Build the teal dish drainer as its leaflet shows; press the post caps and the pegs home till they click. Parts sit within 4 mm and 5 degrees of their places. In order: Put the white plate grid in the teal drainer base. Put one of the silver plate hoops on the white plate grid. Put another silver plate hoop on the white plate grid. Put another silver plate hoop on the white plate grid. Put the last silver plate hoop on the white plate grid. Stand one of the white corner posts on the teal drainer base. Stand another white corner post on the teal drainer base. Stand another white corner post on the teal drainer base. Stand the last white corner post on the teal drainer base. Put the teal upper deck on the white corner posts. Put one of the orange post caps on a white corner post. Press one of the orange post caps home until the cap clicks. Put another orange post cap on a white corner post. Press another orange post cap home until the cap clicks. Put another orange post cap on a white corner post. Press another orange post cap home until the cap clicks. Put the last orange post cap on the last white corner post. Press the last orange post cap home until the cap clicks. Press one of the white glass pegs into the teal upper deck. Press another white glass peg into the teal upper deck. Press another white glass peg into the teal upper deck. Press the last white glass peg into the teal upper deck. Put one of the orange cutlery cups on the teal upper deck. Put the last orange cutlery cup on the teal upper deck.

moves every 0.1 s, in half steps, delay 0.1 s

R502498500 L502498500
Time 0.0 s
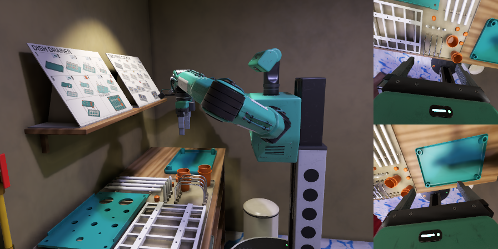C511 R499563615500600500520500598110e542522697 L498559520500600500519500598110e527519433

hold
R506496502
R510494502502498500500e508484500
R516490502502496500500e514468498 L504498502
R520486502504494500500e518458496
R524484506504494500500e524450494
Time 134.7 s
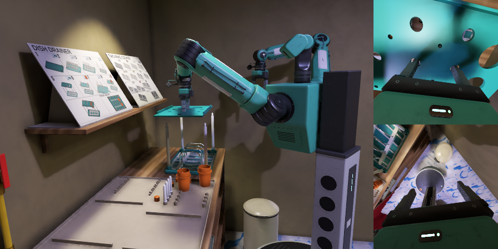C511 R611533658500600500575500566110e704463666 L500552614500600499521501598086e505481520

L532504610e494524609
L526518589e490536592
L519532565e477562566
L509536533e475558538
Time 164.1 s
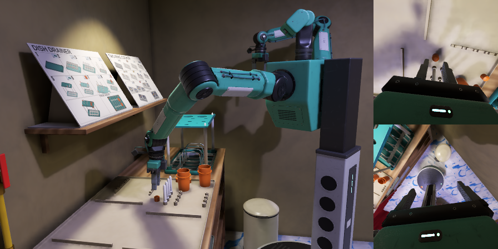C511 R611508657500600500575500566110e704439666 L463619519493600502517499599037e511505459

L504538499
L502538498
L502538500
L502530500
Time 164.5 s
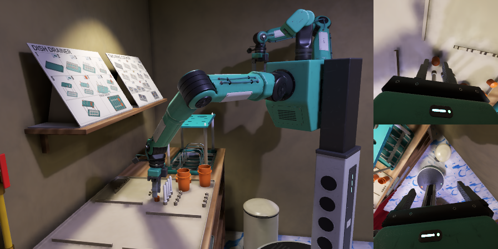C511 R611508657500600500575500566110e704439666 L463628519493600502517499599037e509512460

L504522501
L502512500
hold
hold
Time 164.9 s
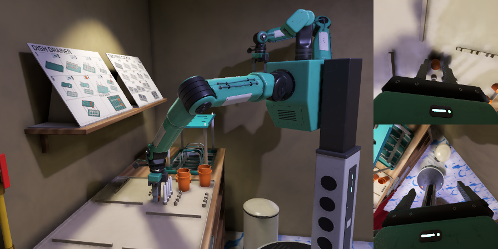C511 R611508657500600500575500566110e704439666 L463633519493600502517499599037e509517461

L504496501500500500478
hold
L502496500
hold
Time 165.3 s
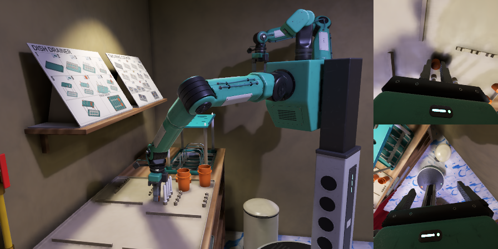C511 R611508657500600500575500566110e704439666 L463633519493600502517499599023e509517461

hold
hold
L502478500
L502458502
L504440507
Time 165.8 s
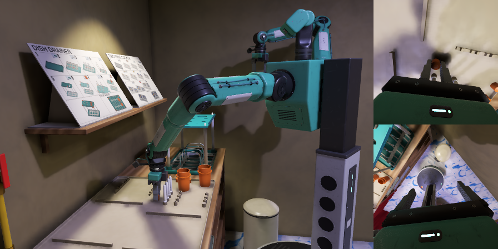C511 R611508657500600500575500566110e704439666 L463630519493600502517499599023e509516460

L507430515
L511420534
L517414556
L520414569
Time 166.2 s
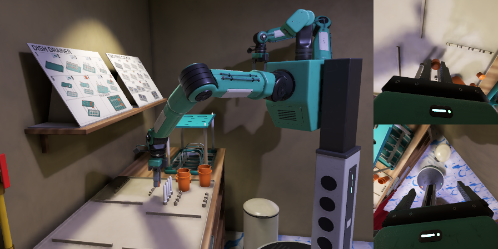C511 R611508657500600500575500566110e704439666 L465615524493600502517499599023e510507459

L520418578500500502500
L520422580
L523424581501500504500
L523424583
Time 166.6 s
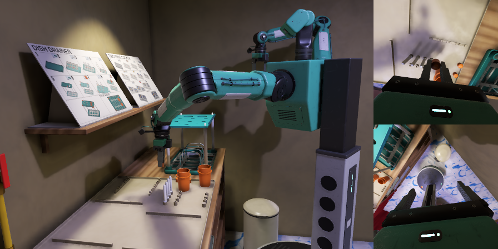C511 R611508657500600500575500566110e704439666 L469598540492600502517499599023e510508460

L523426583501498504500
L521426585501498504500
L519428586501498506500
L520432590
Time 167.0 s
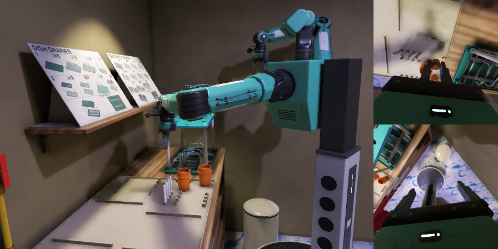C511 R611508657500600500575500566110e704439666 L473583557489599503516499599023e506524465

L521434592501498504500
L521436594501498504500e461568610
L519440594501498504500e459528610
L520446598501498504500e459496608
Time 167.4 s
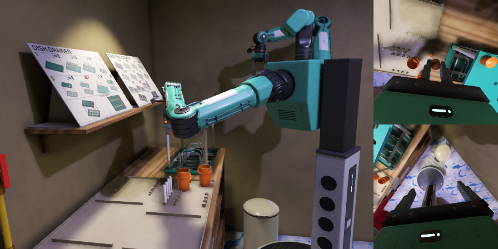C511 R611508657500600500575500566110e704438666 L477569576486599503515499599023e498542484

L518452600501496504500e460476606
L519458602e465460607
L517462605e470454604
L516466607502498500500e476446605
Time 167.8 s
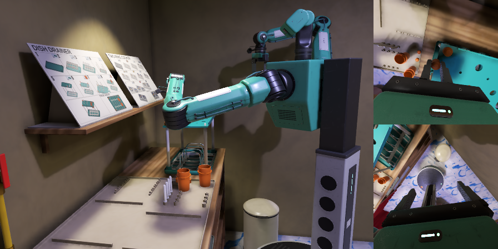C511 R611508658500600500575500566110e704438666 L480560597484599502513500599023e490539506

L516470607e483444599
L516474607502498498500e490440602
L516476609e497442605
L514480609e505454607
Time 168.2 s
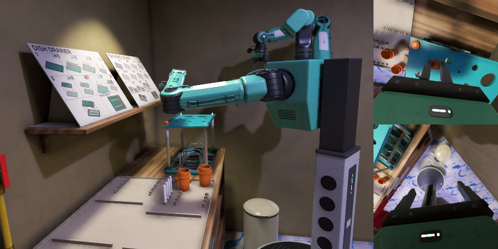C511 R611508658500600500575500566110e704438666 L483554620485599502511500599023e487527527

L514482607502500498500e514472609
L514484607e522484608
L514488609501500496500e529486614
L514490609
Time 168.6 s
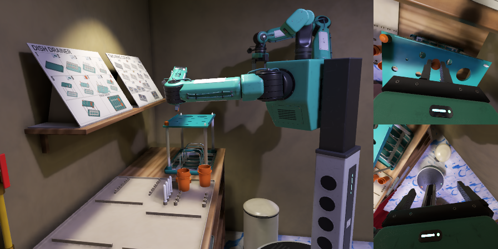C511 R612508658500600500575500566110e704438666 L485551643487599501511500599023e489519549

L514496609500500498500
L514496609500500498500
L512502610501500496500
L511508606501500496500
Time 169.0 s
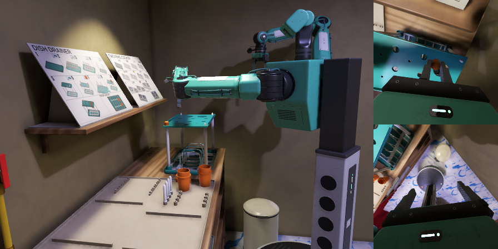C511 R612508658500600500575500566110e704438666 L488550667490599500511501599023e498516572

L510516598501500496500
L509526576
L506536550
L502536522502500500500
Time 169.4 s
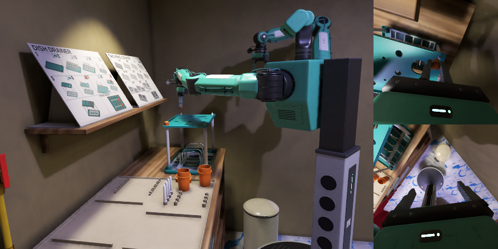C511 R612508658500600500575500566110e704438666 L490553686493600500510500599023e514513594

L501530504
L499518496
L501508496
L501502496
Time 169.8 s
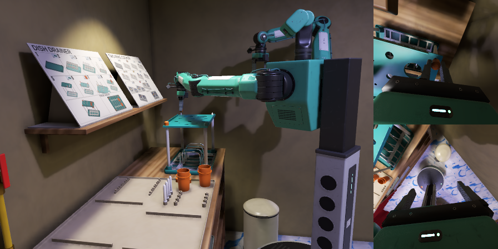C511 R612508658500600500575500566110e704438666 L490559688493600501510500599023e518516597

hold
hold
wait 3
L501498494
hold
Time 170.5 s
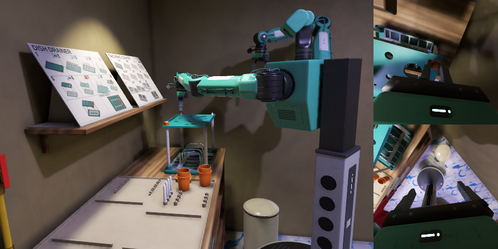C511 R612508658500600500575500566110e704438666 L490559688493600501510500599023e518516597

L501498494
hold
hold
hold
L501510496
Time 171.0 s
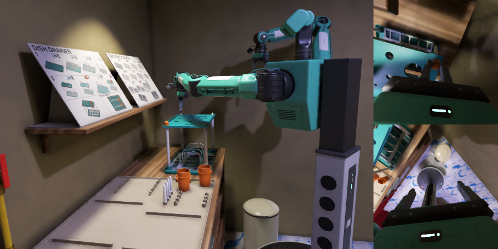C511 R612508658500600500575500566110e704438666 L490559688493600501510500599023e517516597

L502520498
L502524498
L502520498502500500510
L501512496502500500508
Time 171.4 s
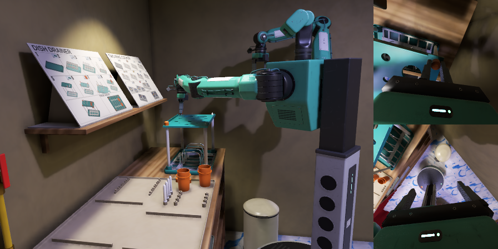C511 R612508658500600500575500566110e704438666 L490563688493600501510500599026e517518597

L501500494
L501478496
L502464498
L504470497
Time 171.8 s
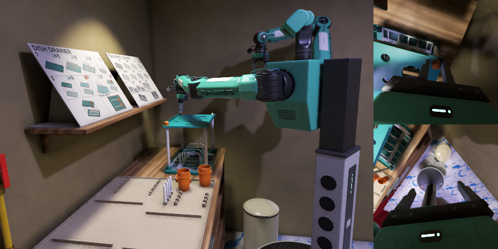C511 R612508658500600500575500566110e704438666 L490562688493600502510499599031e517519596

L501486496
hold
hold
hold
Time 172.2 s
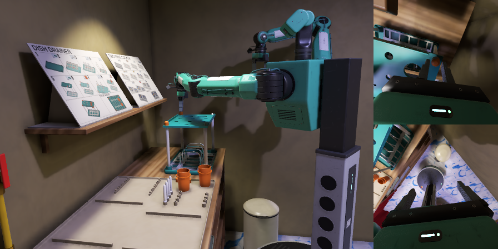C511 R612508658500600500575500566110e704438666 L490559688493600502510499599031e517517597

L503498495500500500469
hold
L501498496
hold
hold
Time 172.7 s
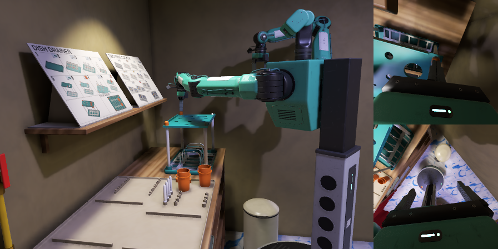C511 R612508658500600500575500566110e704438666 L490559688493600501510499599000e517517597

hold
L501502496
L501510496
Re496500503 L499518496e507502507
L499524496
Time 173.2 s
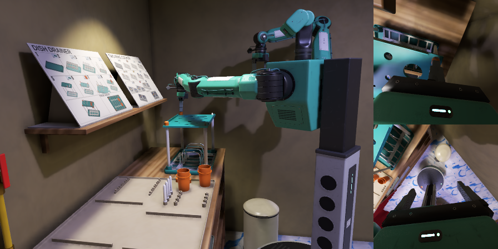C511 R612508658500600500575500566110e704438666 L490560688493600502510499599000e517517597

L497532496
L495540497
L495544497
L495544497
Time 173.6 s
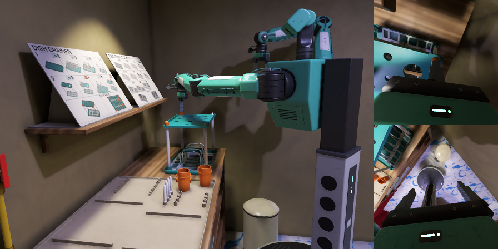C511 R613508657499600500575500566110e704438666 L490561688493600503510498599000e517517597

hold
hold
hold
L495524497
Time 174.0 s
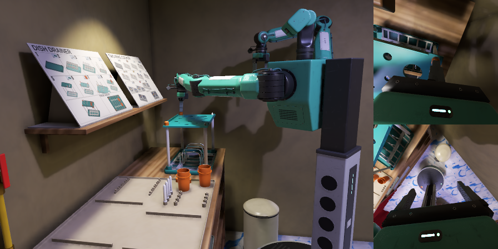C511 R612508657500600500575500566110e704438666 L490561688493600503510498599000e518517597

L495504497
L497482496
L500458492
L502440477500506500500
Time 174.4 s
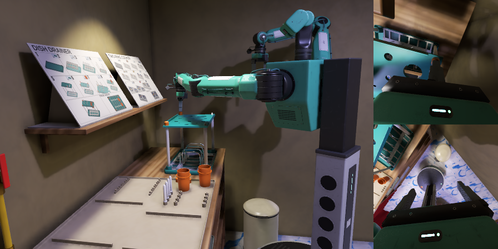C511 R611509659500600500575500566110e704439666 L489559688494600501510499599000e518516598

L501440455500512500500
L497456425500520498500e436494427
L492472402499528496510
L489486386499532496507
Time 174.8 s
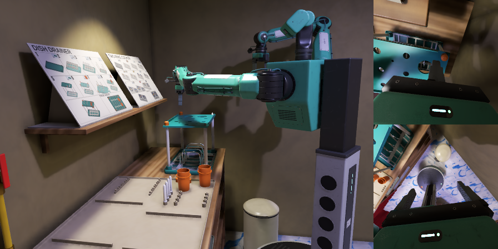C511 R612508658500600500575500566110e704439666 L489549677494600502521500598000e509513589

L491492384499534496507
L493496383499534496500
L495496385497534496511
L493500385497536496500
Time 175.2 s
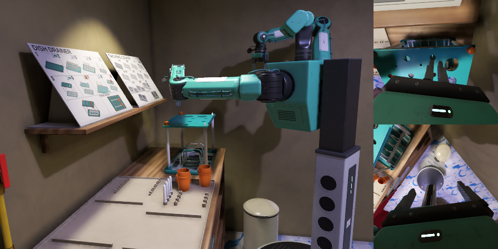C511 R612508658500600500575500566110e704439665 L487547654496600503544499590016e494517565

L493502385497536496506e469498396
L491504385497534496500e475496389
L493504385497534496506e482502393
L493510385497536496500e489510396
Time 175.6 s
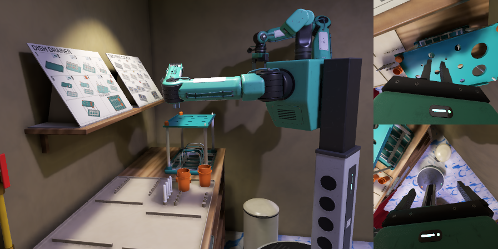C511 R612508658500600500575500566110e704438666 L485548630498600502565500576028e487517541

L493514387497536496506e495510397
L493520387497536496500e501508396
L496528389498536498503
L497542394498536498500
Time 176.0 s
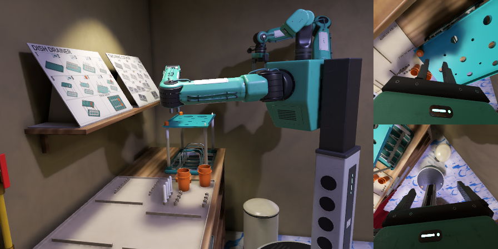C511 R611508658500600500575500566110e704438666 L483551606500600501582499557037e486519518

L499554402498538498500
L501568412498536498500
L503580424498534500500
L503590436498534500500
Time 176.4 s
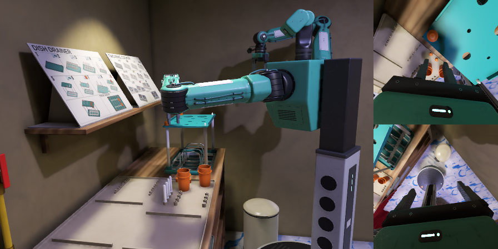C511 R611508657500600500575500566110e704439666 L482564587500600500594500533037e490522497

L505596446498532500500
L507600454500530500500
L509604462500528500500
L508606468500526500500e510512480
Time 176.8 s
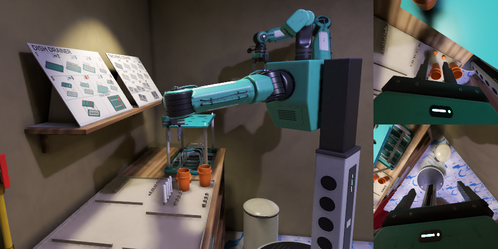C511 R611508657500600500575500566110e704439666 L483585576500600500599500511037e494525485

L509608474500524500500e506510489
L509608476502522502500
L510604480502522502500
L509594482500520500500
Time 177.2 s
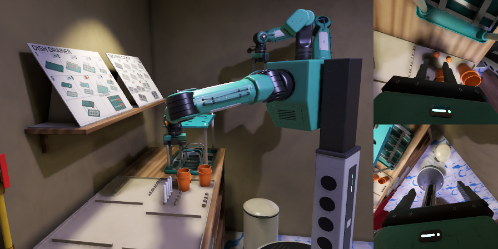C511 R611508658500600500575500566110e704438666 L484609571500600500600500493037e496528482

L509578486500518500500
L506554489500512500500
L505532493500508502500
L504514497
